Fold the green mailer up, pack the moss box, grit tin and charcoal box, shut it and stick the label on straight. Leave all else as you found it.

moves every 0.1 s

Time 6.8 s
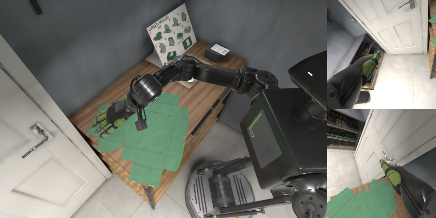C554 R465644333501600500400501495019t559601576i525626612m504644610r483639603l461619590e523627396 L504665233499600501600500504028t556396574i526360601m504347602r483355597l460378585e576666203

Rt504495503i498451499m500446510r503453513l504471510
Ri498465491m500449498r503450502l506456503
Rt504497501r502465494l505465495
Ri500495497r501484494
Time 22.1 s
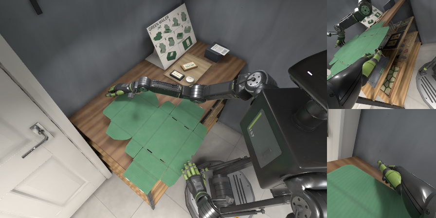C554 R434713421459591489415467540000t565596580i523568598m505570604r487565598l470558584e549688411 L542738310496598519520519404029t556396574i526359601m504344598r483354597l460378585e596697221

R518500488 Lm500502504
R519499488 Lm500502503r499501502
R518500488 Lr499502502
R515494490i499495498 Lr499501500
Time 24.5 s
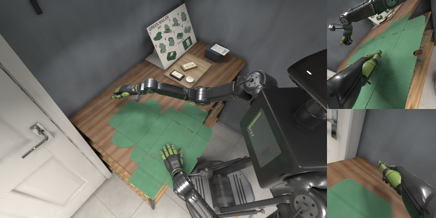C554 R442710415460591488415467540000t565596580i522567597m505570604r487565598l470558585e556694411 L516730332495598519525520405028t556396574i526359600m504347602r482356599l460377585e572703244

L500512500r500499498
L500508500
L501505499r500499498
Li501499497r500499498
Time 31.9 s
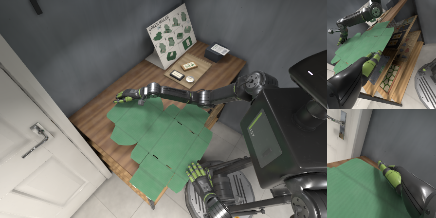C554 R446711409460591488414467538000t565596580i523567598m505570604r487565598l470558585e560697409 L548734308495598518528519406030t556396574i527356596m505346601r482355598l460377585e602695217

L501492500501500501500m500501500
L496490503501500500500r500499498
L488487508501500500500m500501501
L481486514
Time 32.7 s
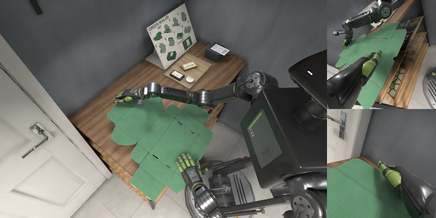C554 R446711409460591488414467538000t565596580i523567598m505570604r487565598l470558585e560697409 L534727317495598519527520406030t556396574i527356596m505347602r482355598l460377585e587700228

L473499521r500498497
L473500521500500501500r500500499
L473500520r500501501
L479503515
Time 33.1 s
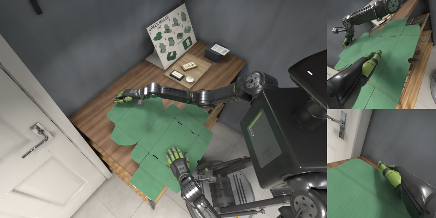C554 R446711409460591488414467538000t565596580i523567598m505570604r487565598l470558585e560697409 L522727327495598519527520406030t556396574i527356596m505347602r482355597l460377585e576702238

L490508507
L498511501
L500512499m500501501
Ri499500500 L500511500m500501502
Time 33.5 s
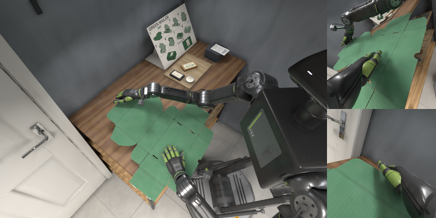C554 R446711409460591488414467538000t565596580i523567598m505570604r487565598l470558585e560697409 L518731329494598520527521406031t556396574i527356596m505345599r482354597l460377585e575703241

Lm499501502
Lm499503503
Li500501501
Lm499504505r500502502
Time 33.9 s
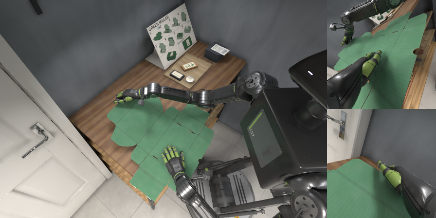C554 R446712409460591488414467538000t565596580i522567598m505570604r487565598l470558585e560697409 L518732329493597521527522406031t556396574i527356596m505344598r482354596l460377585e575703241

L501504498m499503504
L501506498m499503505r500502502
Ri501500500 L502507498m499505506
L502507498r500502503
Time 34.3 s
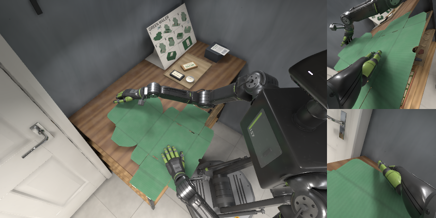C554 R446711409460591488414467538000t565596580i522567598m505570604r487565598l470558585e560697409 L518733329493597522527523406031t556396574i527356596m504344599r482354596l460377585e576703241

L501507498m500505505
L501507498m500506507r500503503
L502508498i499502503m499507509r500502503
L502509498r500503503
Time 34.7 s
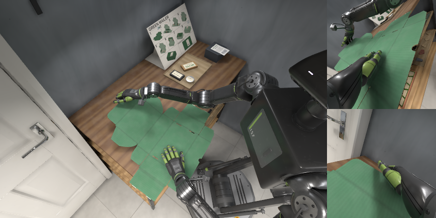C554 R447711409460591488414467538000t565596580i523567598m505570604r487565598l470558585e560697409 L518733330492597523527524407032t556396574i527355595m505343598r482354596l460377585e576703241

Li499503503m499507508
L502508498i500504504m499508509r500502502
Ri499500500 Lm499509510r500504504
Lm499508508r500504504
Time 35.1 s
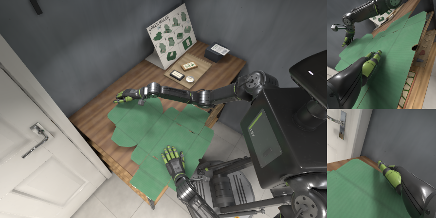C554 R446711409460591488414467538000t565596580i522567598m505570604r487565598l470558585e560697409 L518733330492597525526526407031t556396574i527356596m504345600r482355597l460377585e577704241

Lm499509509r500504504
R505492497 L502510497m499508507r500504504
R514481491e506502505 Lm499509509
R519471488 Li499503503m499508507r500503504
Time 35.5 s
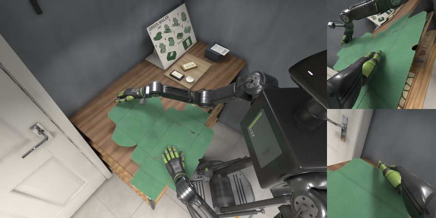C554 R450706407460591488414467538000t565596580i522568598m505570604r487565598l470558585e561698410 L518734330492597525526526407031t556396574i527356596m504345599r482355597l460377585e577704241

R520465487i501500499 L503510496i499503504m499510509
R520461487 Lr500504505
R520460486499500499500 L502510497m499512511
R521461485499500498500i500498499 L502510497i500504505m500514513
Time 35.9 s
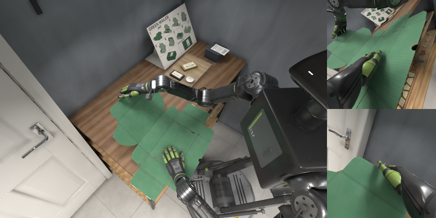C554 R459690401460591488414468539000t565596580i523568598m505570604r487565598l470558585e561697411 L518734330492596525526526407031t556396574i527356596m504345599r482354597l460377585e577704241

R523462484 L502511496m500514513
R525463483499499498500 Lr500505505
R527466482499499497500 Li499505505
R529468480499499497500 Lm499513513
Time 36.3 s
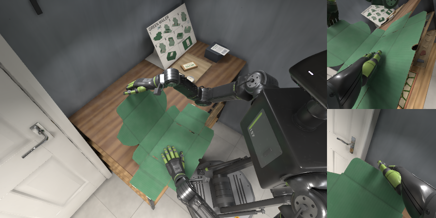C554 R470675393463592487413471539000t565596580i523567598m505570604r487565598l470558585e557694411 L518734330491596525526527407030t556396574i527356596m505346599r482355597l460377585e577704241

R530471479499498497500
R531473478499498496500 Lm499514514r500504505
R532474477499499496500 Lm499515515
R525479482499499497500
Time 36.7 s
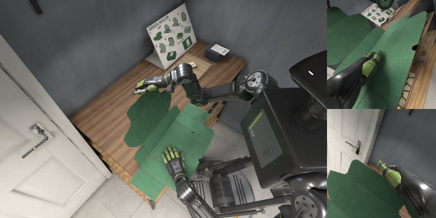C554 R484664384467593485411475538000t565596580i523567598m505570604r487565598l470558585e550691408 L518734330491596526526527407030t556396574i527356596m504346600r482355598l460377585e577704241

R512490492
Lm499512513
R500499500
hold
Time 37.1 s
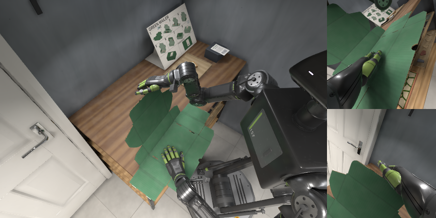C554 R485662383469594484410476537000t565596580i523567598m505570604r487565598l470558585e548689407 L518734330491596526526527407031t556396574i527356596m504345600r482355597l460377585e577704241

R500499499 Lm499513514
R498499498i499500500 L501511495m499514514r500504504 B499500498
R495499496500499500500 L499511494493499496500m499513514 B497501496
R493499495 L497511493493498496500m499514514 B495501494
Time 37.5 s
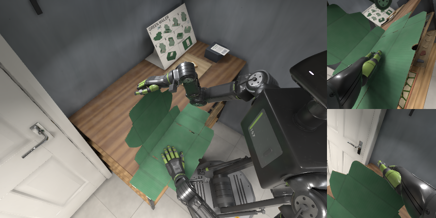C554 R485663383469594484410477537000t565596580i522568598m505570604r487565598l470558585e549689407 L518734330492596526526527407031t556396574i527356596m505345600r483355597l460377585e577704241

R492499493500498500500 L496511491493497497500i499505505 B494501492
R489499491500498500500 L494511490m499515515 B492502490
R486499490500498500500 L492511489492497496500m499515514 B491502488
R485498488500497501500i501500500 L491511488493496496500i499505506 B490502486
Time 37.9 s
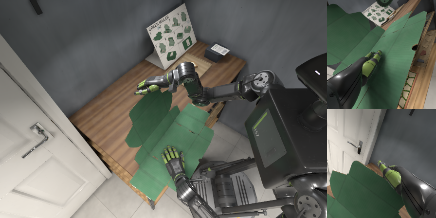C554 R485662383469594484410477537000t565596580i522568598m505570604r487565598l470558585e552688406 L518734330491596525526527407030t556396574i527357597m505345601r483355598l460377585e577703241

R484499487500497501500 L490512487493496497500 B489502484
R482499486500496500500 L488512486493496497500r499504504 B488503483
R480499486500496500500i500499500 L488511485493496496500 B487503482
R478499485500496501500 L487511484492496496500 B486503481
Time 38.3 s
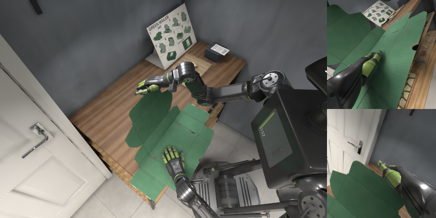C554 R485663383469594484410477537000t565596580i523568598m505570604r487565598l470558585e558685405 L518734330491596526526527407030t556396574i527357597m505346601r483356598l460377585e577702240

R478499483500496501500 L486511484492495496500m498515514 B485503480
R478498483500496500500i500499499 L485512483493495496500 B484503480
R477499482500496500500 L485512483493495497500i499504504 B484504479
R475499482500496501500 L485511483492494497500 B484504478
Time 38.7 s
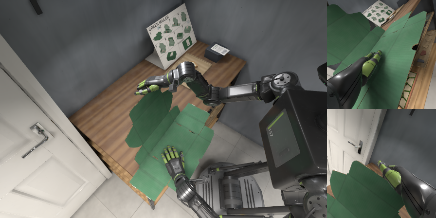C554 R485663383470594484410477537000t565596580i523567598m505570604r487565598l470558585e564682402 L518734330491596526526527407030t556396574i527357597m504346601r482356598l460377585e577701240

R475499482501496501500 L485511482493494496500r499503503 B484504478
R476499482500495501500 L484512482493495496500i499504504 B484503478
R477498482500495501500 L484511482493495497500 B485503479
R477499484500496501500 L485511483493494497500m498516515r499503504 B485503479
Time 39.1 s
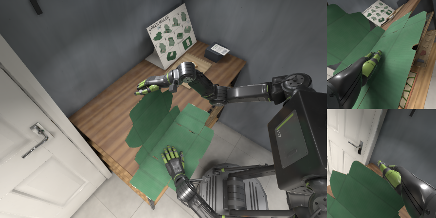C554 R485662383469594484410477537000t565596580i523567597m505570604r487565598l470558585e571677399 L518734330491596525525527407030t556396574i527357597m505346601r483356598l460377585e577699241

R477499484500496500500 L485511484493494497500i498503504 B485503480
R479499484500496500500 L486511484493495497500r499502503 B486503481
R480499485500497501500 L487511485493495496500 B487503482
R481499487500497501500 L487511486493495496500i498503503m497516515r498502502 B488503483
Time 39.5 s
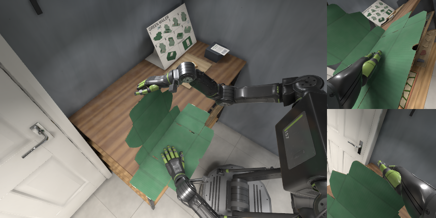C554 R485663383469594484410477537000t565596580i523567597m505570604r487565598l470558585e577672396 L518734330492596525526527407030t556396574i527357597m505346601r483356598l460377585e577698241

R483499488500497501500i500500501 L488511487493496496500i498503504 B488503485
R485499489500497501500 L490511488493496497500i498503503 B489502486
R487499490 L491511488493496497500i498502502r499502501 B491502488
R489499492500498500500 L493511490493496496500i498504504m497517515 B493502490
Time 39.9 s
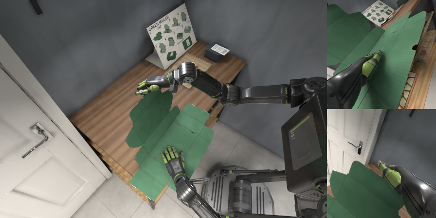C554 R485662383469594484410477537000t565596580i523568599m505570604r487565598l470558585e582668393 L518734330492596525525527407029t556396574i526357598m504346602r482356598l460377585e577697241

R490500494500498500500i500500499 L494511491i499502502 B494501492
R493500495 L495512491493497497500 B495501493
R496499497 L497512492 B497501495
Li498501501r500500501
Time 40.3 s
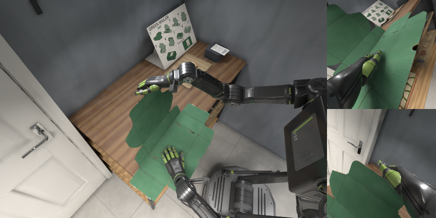C554 R485662383469594484410477538000t565596580i523568598m505570604r487565598l470558585e584666391 L518734330492596525525527407029t556396574i527358599m505347602r482357598l460377585e577697241

Li498501500
Ri500499499 Li498501500
R501499500500499500500 Li498501499
R501499500 Li498500498
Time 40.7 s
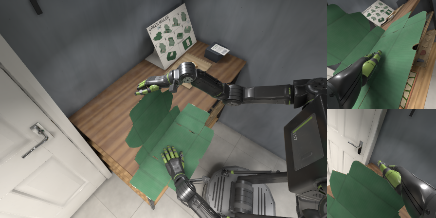C554 R485663383469594484410477537000t565596580i523568598m505570604r487565598l470558585e584666391 L518734330492596525525526407030t556396574i527357597m505346601r482356598l460377585e577697241

Ri500499500 Li499500498m497516515
Li499502499r500501501
Ri500499500 Lm496517516r500501501
L501511496i500500499
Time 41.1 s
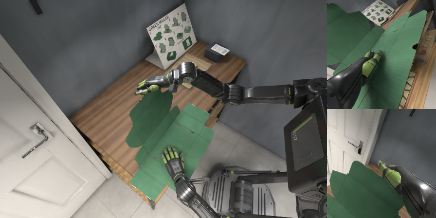C554 R485662383469594484410477537000t565596580i523567598m505570604r487565598l470558585e584666391 L518734330491597525525526407030t556396574i525358595m506345600r482355597l460377585e577697241

L501512496i500500501m495518517
Li501500501
R511496494500500499500e503501507 Li501501502m495519518
R526491483499499498500e507502517 Li501501502
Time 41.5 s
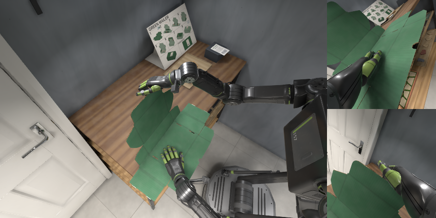C554 R488661381470594484410478537000t565596580i523567598m505570604r487565598l470558585e584666392 L518734330491596525525526407030t556396574i526357595m506345600r483354597l460377585e577697241

R537489477498499497500e508499523 Lm494520518
R540490475498499496500e508494525 L501512496i501501503m494520518
R540492474498498495500e506488524 Lm494520519r500502503
R539495474498498493500e504490516 Li501502503m494521519
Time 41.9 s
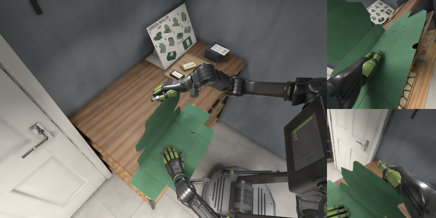C554 R506658370476595481408484535000t565596580i523567598m505570604r487565598l470558585e588665403 L518734330491596525525527407031t556396574i526356596m506345600r483354597l460377585e577697241

R539499474497498492500e501497505 Li501502503m493521519r499502502
R538502474497497491500e501503500 Lm493522519
R538508475497497490500e501497504
R536513476496497488500e503490512 L501512496i501502503
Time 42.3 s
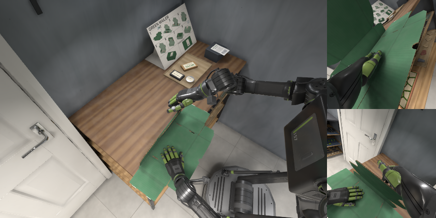C554 R523660358489597477406498533000t565596580i523567598m505570604r487565598l470558585e589664405 L518734330491596526525527407030t556396574i527356596m505346601r482355598l460377585e577697241

R533519479496496487500e505489516 Lm493521518r500502502
R530524481495496487500e506490516
R525531484495496487500e508495515 Li500505505
R518536489496496487500i500501500e508506508 Li500505505m493521518
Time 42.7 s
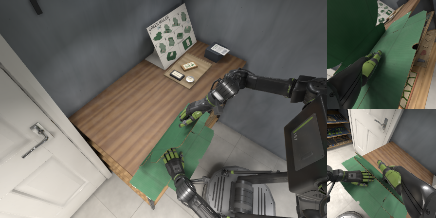C554 R536672350509595471405518527000t565596580i523567597m505570603r487565598l470558585e591660412 L518734330491596526525527407030t556396574i527357597m505346602r482356598l460377585e577697241

R510541494496497489500e509517502 Li500504504m493521517
R501544499497498491500 Li501501501m493521517r500501501
R493543505497498493500 Lm493521517
R488541508498498494500
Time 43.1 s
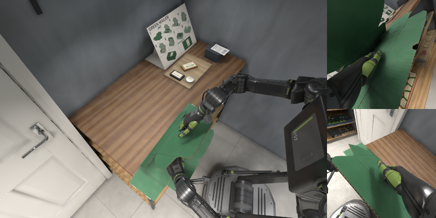C554 R537691351523591467408531522000t565596580i523568598m505570603r487565598l470558585e596668413 L518734330491596526525527407030t556396574i527356597m505346601r482356598l460377585e577697241

R486537510499499495500 Lr500501501
R484533511499499497500
R483530512
R483528512499500499500m501501500
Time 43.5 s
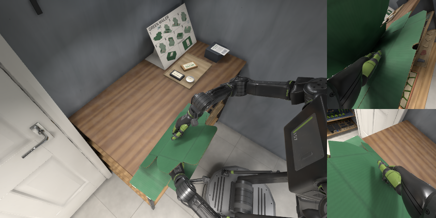C554 R530705355527590466409536521000t565596580i523568598m505569603r487565598l470558585e598673411 L518734330491596526525527407030t556396574i527356597m505346601r482356598l460377585e577697241

R486523509 Lm493522518
R491517506
R502500498m500502502 Li501502502r501501501
R516478489501500501500m500502504
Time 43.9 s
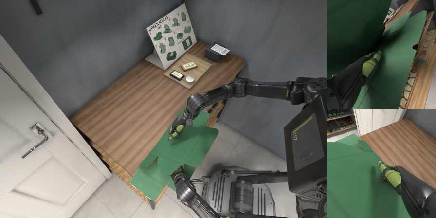C554 R528708357528590466409536521000t565596580i523568598m506571602r487565598l470558585e598674410 L518734330491596526525527407030t556396574i527356597m505346601r482356598l460377585e577697241

R524462483501501502500m499501503 Lm493522519
R524457484501501503500m499500502e496487505
R519455487501501504500m499499501e493483504
R514453490502502505500m500499500
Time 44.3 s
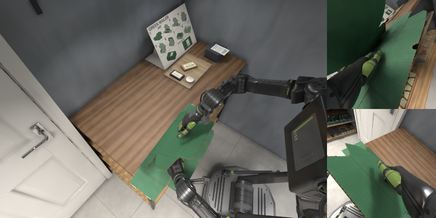C554 R537689351521592467407530523000t565596580i523568598m504571605r487565598l470558585e597669413 L518734330491596526525527407030t556396574i527356596m505346601r482356597l460377585e577697241

R507452494502502507500m500499499 Lr500501502
R499453499503502509500m500499499
R491456506504502510500 Lm492523519r500501501
R483460511504503511500 Li500503502r500500501
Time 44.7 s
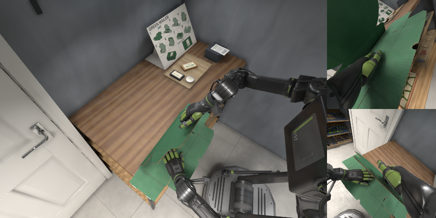C554 R535669351507596471405515528000t565596580i523568598m504570604r487565598l470558585e592660413 L518734330491596526525527407030t556396574i527356596m504346601r482355598l460377585e577697241

R475467516504504512500m501499499
R469474520504503513500 Li500503503
R465480523504503512500 Lm493524520r501500500
R464486524504503511500
